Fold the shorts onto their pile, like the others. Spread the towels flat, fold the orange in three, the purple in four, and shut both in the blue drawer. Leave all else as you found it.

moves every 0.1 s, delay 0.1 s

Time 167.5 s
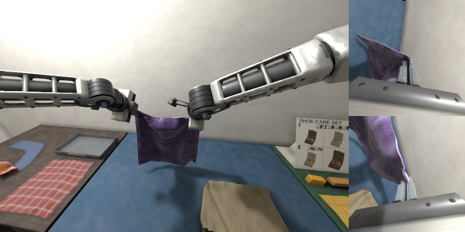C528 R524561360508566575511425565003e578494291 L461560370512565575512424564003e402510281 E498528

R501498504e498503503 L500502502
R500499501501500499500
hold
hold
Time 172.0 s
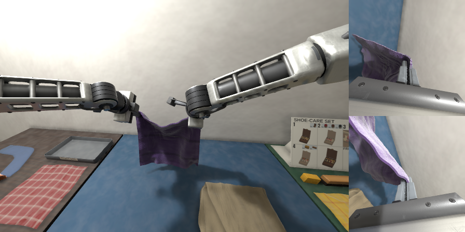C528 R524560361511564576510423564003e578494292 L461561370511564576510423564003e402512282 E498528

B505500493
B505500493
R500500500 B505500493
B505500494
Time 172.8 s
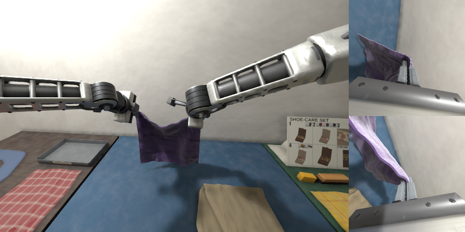C528 R524561361511564576510424564003e577494291 L461561370511564576510424564003e401512281 E498528

hold
hold
hold
hold
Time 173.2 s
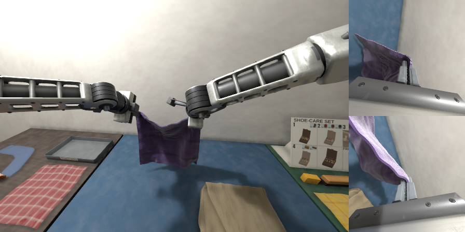C528 R524561361511564576510424564003e577494291 L461561370511564576510424564003e401512281 E498528

hold
hold
hold
hold
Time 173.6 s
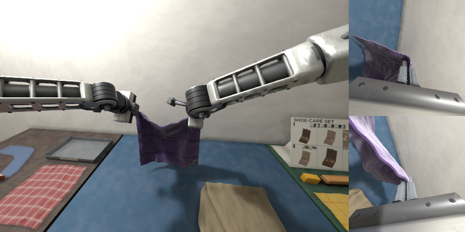C528 R524560361511564576510423564003e577494291 L461561370511564576510423564003e401512282 E498528

hold
hold
hold
hold
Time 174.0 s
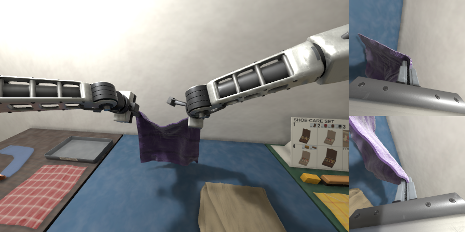C528 R524560361511564576510423564003e577494292 L461561370511564576510423564003e401512282 E498528

hold
hold
hold
B498500503
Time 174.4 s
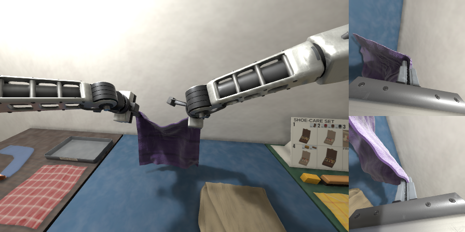C528 R524560361511564576510423564003e577494292 L461561370511564576510423564003e401512282 E498528

B495500506
B494500507
B496500505
B502500498
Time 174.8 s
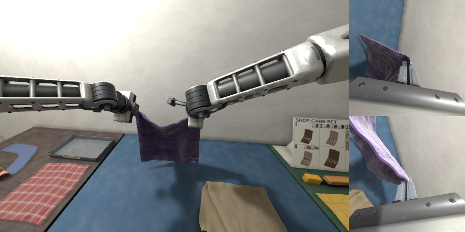C528 R524560361511564576510423563003e577494292 L461561371511564576510423563003e401512282 E498528

R501501501 L501501501
R502501501 L502501502
hold
R498498499 L498498498
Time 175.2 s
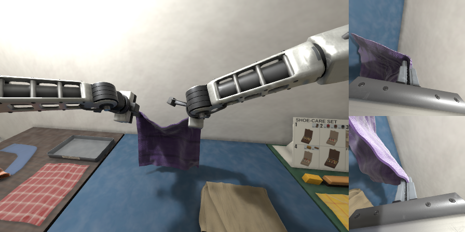C528 R525561361511564576510424564003e578494291 L461561371511564576510424564003e402512282 E498528

hold
hold
hold
hold
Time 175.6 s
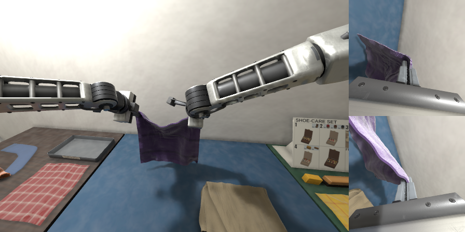C528 R524560361511564576510423564003e577494292 L461561370511564576510423564003e401512282 E498528

hold
hold
hold
hold
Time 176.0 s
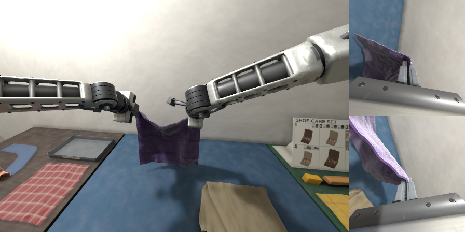C528 R524560361511564576510423564003e577494292 L460561370511564576510423563003e401512282 E498528

hold
hold
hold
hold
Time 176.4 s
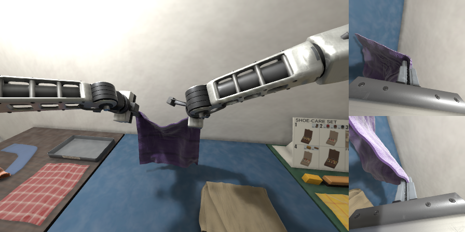C528 R524560361511564576510423564003e577494292 L461561370511564576510423563003e401512282 E498528

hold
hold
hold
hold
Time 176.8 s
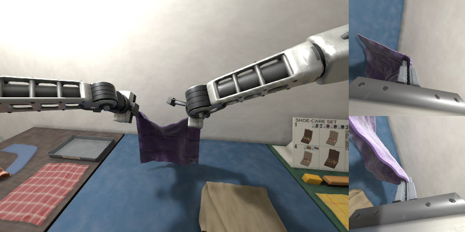C528 R524560361511564576510423564003e577494292 L461561370511564576510423563003e401512282 E498528

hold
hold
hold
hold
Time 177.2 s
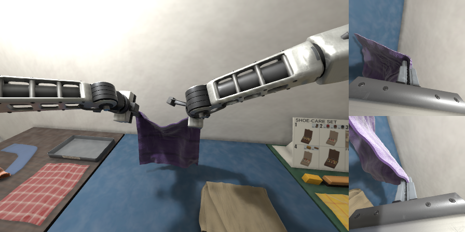C528 R524560361511564576510423564003e577494292 L461561370511564576510423563003e401512282 E498528

B500500494
B500500482
B500500471
R502500500 L502500500 B500500471
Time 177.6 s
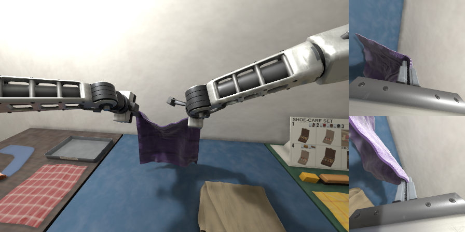C528 R524560361511564576510423564003e578494291 L461561370511564576510423563003e402512283 E498528

B500500484
R499500500 L499500500
hold
hold
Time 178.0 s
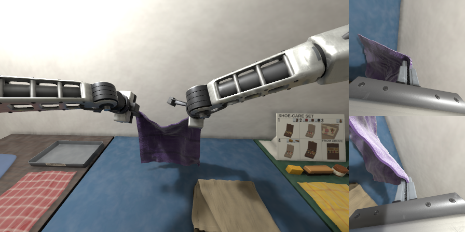C528 R524560361511564576510423564003e577495292 L461561370511564576510423564003e401512282 E498528

hold
hold
hold
hold
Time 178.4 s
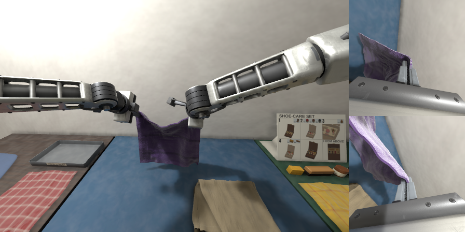C528 R524561361511564576510423564003e577495292 L461561370511564576510423564003e401512282 E498528

hold
hold
hold
hold
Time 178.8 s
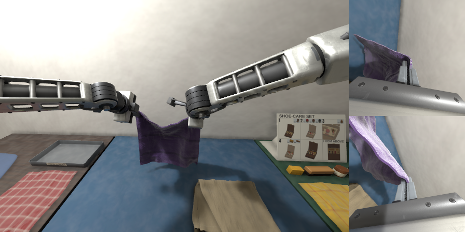C528 R524561361511564576510423564003e577495292 L461561370511564576510423564003e401512282 E498528

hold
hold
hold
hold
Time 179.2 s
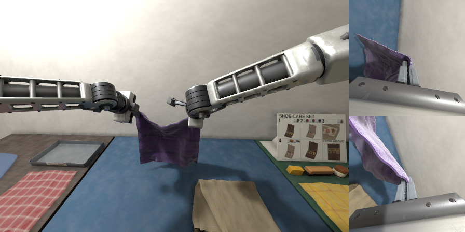C528 R524561361511564576510423564003e577495292 L461561370511564576510423564003e401512282 E498528

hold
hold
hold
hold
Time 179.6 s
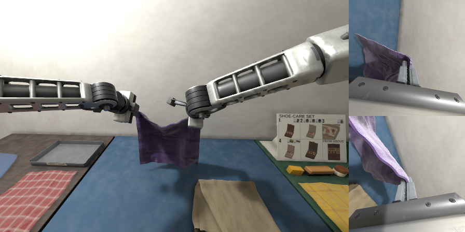C528 R524561361511564576510423564003e577495292 L461561370511564576510423564003e401512282 E498528

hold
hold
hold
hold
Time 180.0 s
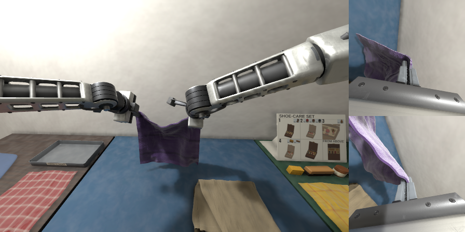C528 R524561361511564576510423564003e577495292 L461561370511564576510423564003e401512282 E498528

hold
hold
R498500504501499500500 L498500503501499500500
R497500509 L495500507502499500500
R495500516503498500500 L492500512503498500500
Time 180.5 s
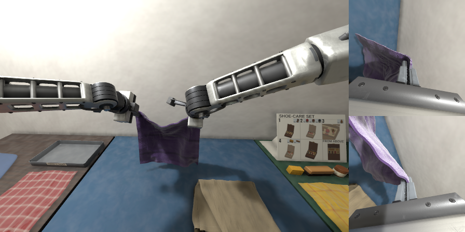C528 R524561362511564576509423563003e577495292 L460561371511564576510423563003e401512282 E498528

R493500520504497500500 L489500515504497499500
R491500524505497499500 L488500519505497499500
R491500528506497499500e494518512 L486500522505497499500e499515505
R491501529506497499500e495520513 L487500523506497499500
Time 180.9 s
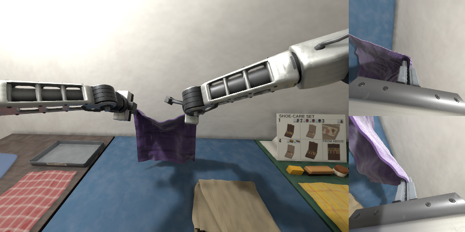C528 R520560373508559581506419558003e574500296 L455561380508559581506419558003e401516284 E498528

R493502529506497499500e493517511 L487501524506497499500
R493501528507497500500e489512509 L489501524507497499500
R494502528507498500500 L490502524507497500500e504515507
R495502528507498499500 L491502524507498500500e504520508
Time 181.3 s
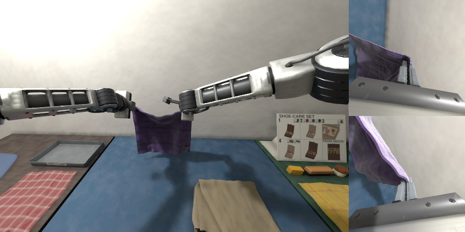C528 R517561386505551586504414551003e569506300 L450562390505551586503414551003e403521287 E498528

R496502528507499499500 L492502525507499499500e504523508
R497502528508499499500 L493502526508500499500e506525509
R498502529508500500500 L493502527508500499500e508526509
R498503529509500500500 L494503528509500500500e511527510
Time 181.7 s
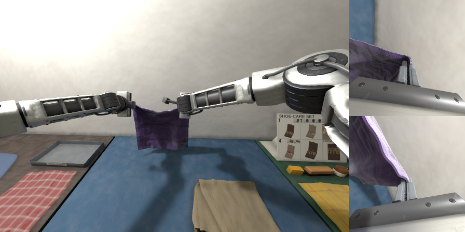C528 R516563398505542591502409542003e564513304 L446563401505542591502409542003e406532290 E498528

R498504529509500499500 L494503529509500500500
R498506529509500499500 L495504530510500499500
R499506529509500500500 L496505530510500499500e523534511
R500507527509500500500 L497507528509500500500e526535509
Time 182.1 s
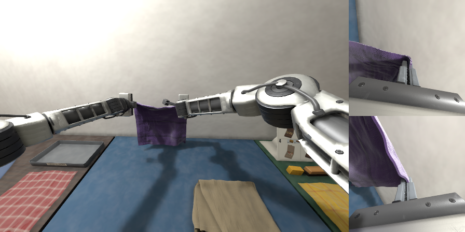C528 R515565409505531595501405531003e558521306 L444564413505530595501405530003e411539294 E498528

R500509524508500500500 L497510525507499500500e530526509
R500511519506500500500 L500511520506499499500
R501512515505500499500 L501513515505500499500
R501511511 L501510511504500500500
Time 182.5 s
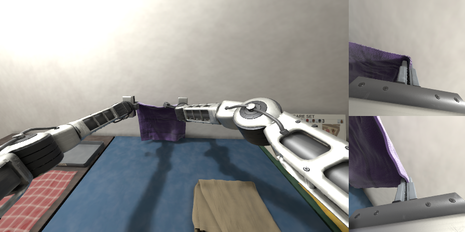C528 R515569419505521598501402521003e548536307 L444570423505521598501402521003e426551299 E498528

R501509507502500500500 L500508507
R501505503 L500505503
hold
hold
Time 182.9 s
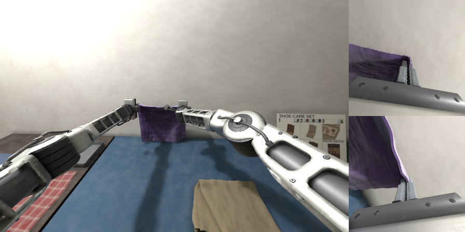C528 R515572421505519598501402519003e545541306 L444572425505519598501402519003e432553300 E498528

hold
hold
hold
hold
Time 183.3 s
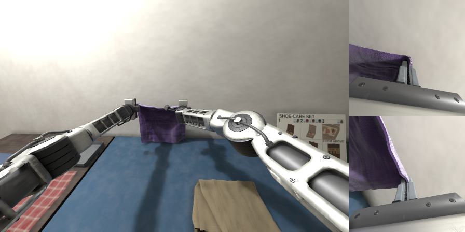C528 R515572421505520598501402520003e545541306 L444572425505519598501402519003e432553300 E498528

hold
L500500500
hold
hold
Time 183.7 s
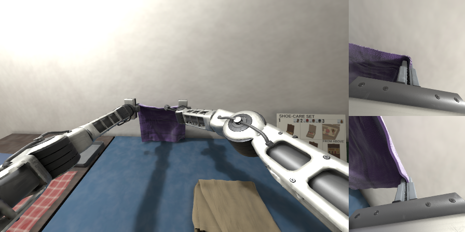C528 R515572421505520598501402520003e545540306 L444572425505519598501402519003e432553300 E498528

hold
hold
hold
hold
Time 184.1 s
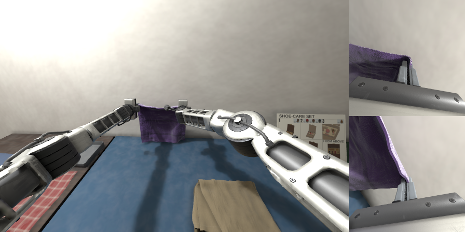C528 R515572421505520598501402519003e545540306 L444572425505519598501402519003e432553300 E498528

hold
hold
hold
hold
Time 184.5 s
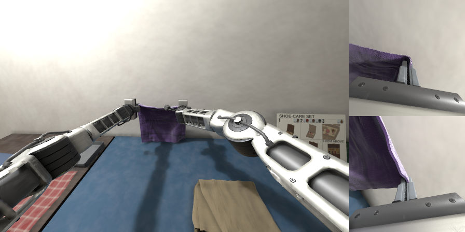C528 R515572421505520598501402519003e545540306 L444572425505519598501402519003e432553300 E498528

hold
R500500499 L500500500
R500503497 L500503497500500500500e496508497
R500507494499500500500 L499507494499500500500e492515494
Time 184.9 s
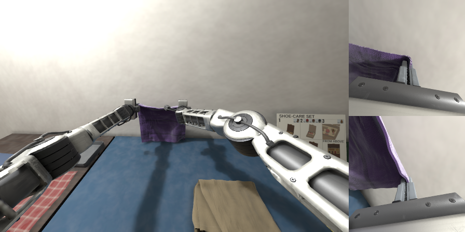C528 R515572421505519598501402519003e546540307 L444573424505520598501402519003e431554299 E498528

R500512489498500500500 L497512490498500500500e490522491
R501515486497500500500 L498515486497500500500e491529488
R500518482496500500500 L498518482496500500500e494535484
R500521480495500500500 L497520480495500500500e496535483
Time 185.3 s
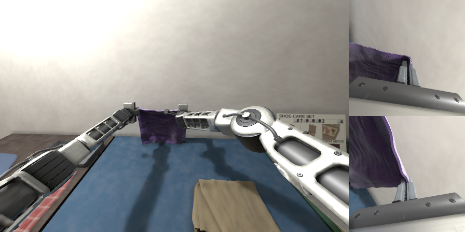C528 R515578416505523597501403523003e549538307 L443578420505523597501403523003e428562296 E498528

R500521478494500501500 L496520479495500501500e488524484
R500521478494500501500 L497520478495500501500e480513485
R499521478493500500500 L498522477494500500500e479509486
R499522478493500500500 L499523477493500500500e482509487
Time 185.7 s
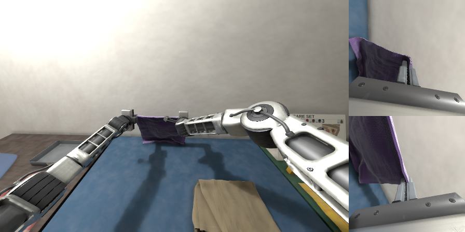C528 R515588405505533594502406533003e556535308 L442588409505532595502405532003e420574288 E498528

R500522478493500500500 L499523478493500500500
R499522478493500500500 L499522478493500500500
R499522478493500500500 L498522478493500501500
R499523478493500501500 L498522479493500501500
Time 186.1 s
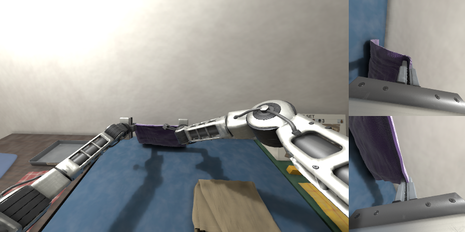C528 R515597396504542591502409542003e559535308 L442597399504541591502409541003e415579282 E498528

R499523479493500501500 L499523479493500500500
R499523479493501500500 L499523479493500500500
R499523479493501500500e500503501 L499523479493500500500
R499523479493500500500e500503501 L499523479493500500500
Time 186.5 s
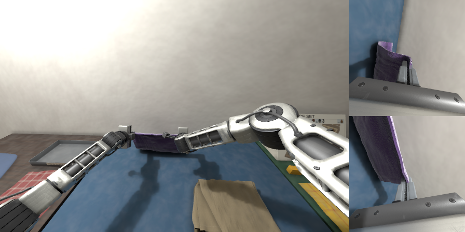C528 R514608386505551586503414551003e561537308 L441608390504550586502414550003e411582276 E498528

R499523479493500500500e501504500 L499523479493500501500
R499524479493500500500e500505500 L499524479493500501500
R499523479493500501500 L499523480493500500500
R499524478493500501500 L499523480493500500500e492501491
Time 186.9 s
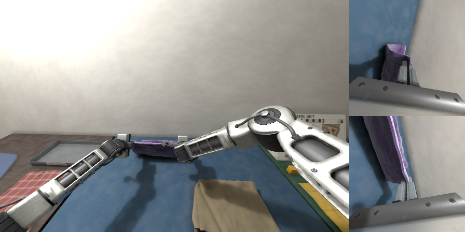C528 R514616379504558582503418558003e561538308 L441616382504557582503418557003e409584272 E498528

R499523479493500500500 L499523479493500501500
R499523479492500500500 L498523479492500500500
R498523479492500500500 L499524479492500500500
R499523479493500501500 L498523479493500501500
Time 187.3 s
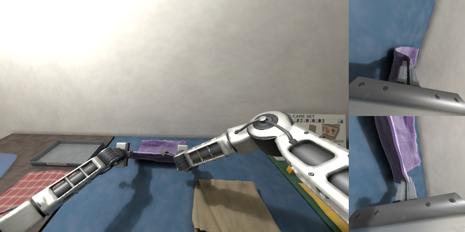C528 R513627368504567574503426567003e561542308 L440627372504567574503426567003e406586267 E498528

R499523479493500501500e507517498 L499524478493500501500
R499523479493500500500e508518497 L499523479493500500500
R499524479493500500500e501515498 L499523479493500500500
R499523479493500500500 L499523480493500500500
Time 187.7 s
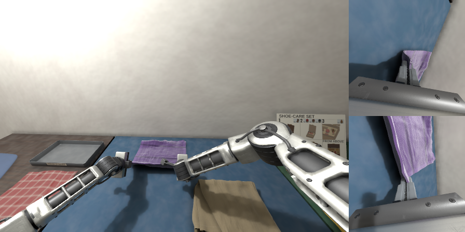C528 R513637359504574567504433574003e563549307 L440637363503574567504433574003e404587263 E498528

R499521481494500500500 L499521482493500500500
R500518484495500500500 L499518484494500501500
R500514488496500500500 L499514488496500501500
R500509492497500500500 L499509492497500500500
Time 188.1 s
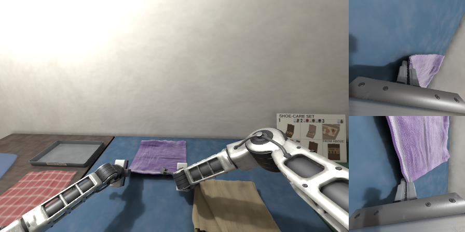C528 R513645353503579562504438579003e562552306 L440645356503579562504438579003e404588261 E498528

R500505496 L499505495
hold
L500500500
hold
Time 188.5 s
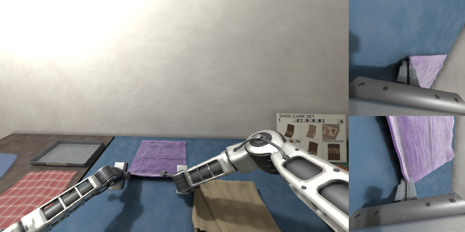C528 R513647351503580560504440580003e562554306 L440646355503580560504440580003e404589259 E498528

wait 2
E502502
E517517
E539539
E556556
